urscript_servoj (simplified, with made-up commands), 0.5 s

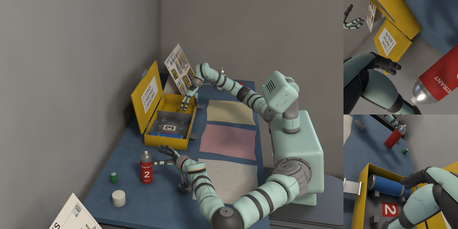R joints 55 76 -7 95 138 -103 7, 530 -322 170, 2 9 -100, 55 83 9, 81, tips 13 -10 103, 18 88 105, 3 89 105. L joints 79 69 -67 123 3 -40 18, 610 99 144, 100 0 -9, -1 100 0, 81, tips 13 10 103, 18 -89 104, 3 -89 105. Torso joints 155. Base. Camera 370 1142 946, 15 -86 -49, -98 -18 2
right: servoj([0.9680, 1.3246, -0.1242, 1.6503, 2.4105, -1.8047, 0.1226])
right: rq_move(0)
right: set_thumb([0.013, -0.010, 0.103])
right: set_index([0.018, 0.088, 0.105])
right: set_middle([0.003, 0.089, 0.105])
left: servoj([1.3743, 1.2064, -1.1770, 2.1399, 0.0440, -0.6917, 0.3137])
left: rq_move(0)
left: set_thumb([0.013, 0.010, 0.103])
left: set_index([0.018, -0.089, 0.104])
left: set_middle([0.003, -0.089, 0.105])
set_torso([0.155])
set_base([0.000, 0.000, 0.0000])

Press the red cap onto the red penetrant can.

right: servoj([0.7495, 1.5433, 0.0344, 1.8175, 2.3186, -1.6769, 0.3696])
right: set_thumb([0.013, -0.010, 0.104])
right: set_index([0.018, 0.088, 0.104])
right: set_middle([0.003, 0.090, 0.105])
left: servoj([1.2719, 1.1318, -1.1571, 2.0474, -0.1020, -0.6359, 0.3264])
left: set_thumb([0.013, 0.010, 0.104])
left: set_index([0.018, -0.089, 0.105])
set_base([0.000, 0.000, -0.0001])
